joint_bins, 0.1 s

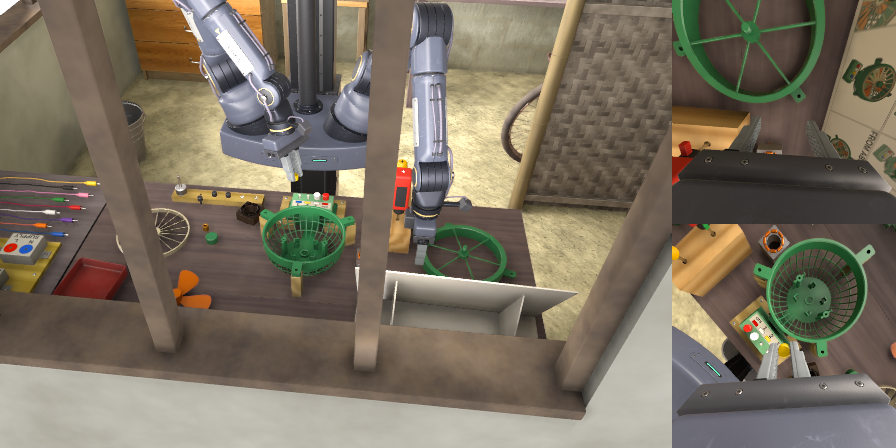R joints -28 30 13 127 -40 27 17, 320 15 179, 14 21 -97, 84 -55 0, 17. L joints 3 40 -21 98 -9 37 79, 465 339 93, 0 0 -100, 100 0 0, 65. Torso joints 576. Base. Camera 1463 226 1085, -73 -7 -68, -10 99 1

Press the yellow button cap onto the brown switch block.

113 136 118 134 116 115 143 18 128 128 128 128 128 128 128 151 128 128 128 128
